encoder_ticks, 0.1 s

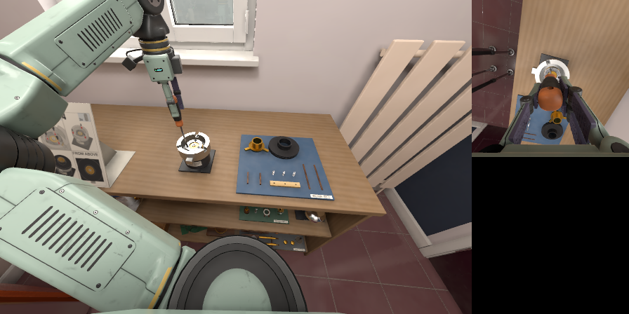R joints -74 117 71 88 62 108 -123, 666 192 265, 0 0 -100, 98 18 0, 31. Torso joints 593. Base. Camera 234 1 521, 67 1 -74, 1 -100 0
1202,3379,2854,3052,2757,3275,648,31,593,0,0,2048

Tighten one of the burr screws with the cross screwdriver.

1211,3353,2831,3055,2781,3297,901,21,592,0,0,2048
